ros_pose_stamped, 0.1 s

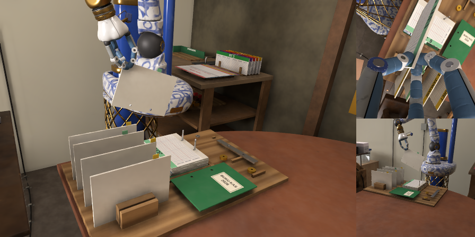R 292 -201 347, 1 39 -92, 100 0 1, 1, tips 0 -11 147, 7 4 145, -4 4 145. Base. Camera 1071 -517 524, -77 51 -39, 53 84 6
pose: {position: {x: 0.2924, y: -0.2012, z: 0.3466}, orientation: {x: -0.692, y: -0.694, z: -0.144, w: 0.138}}
gripper: {position: 0.0006}
thumb: {thumb_x: 0.0000, thumb_y: -0.0112, thumb_z: 0.1465}
index: {index_x: 0.0066, index_y: 0.0043, index_z: 0.1451}
middle: {middle_x: -0.0043, middle_y: 0.0041, middle_z: 0.1455}
base: {forward: 0.0000, left: 0.0000, turn_left: 0.000}

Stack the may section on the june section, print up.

pose: {position: {x: 0.2929, y: -0.1642, z: 0.3599}, orientation: {x: -0.685, y: -0.687, z: -0.176, w: 0.167}}
gripper: {position: 0.0003}
thumb: {thumb_x: 0.0000, thumb_y: 0.0019, thumb_z: 0.1395}
index: {index_x: -0.0074, index_y: -0.0037, index_z: 0.1361}
middle: {middle_x: 0.0098, middle_y: -0.0059, middle_z: 0.1354}
base: {forward: -0.0001, left: 0.0001, turn_left: 0.000}
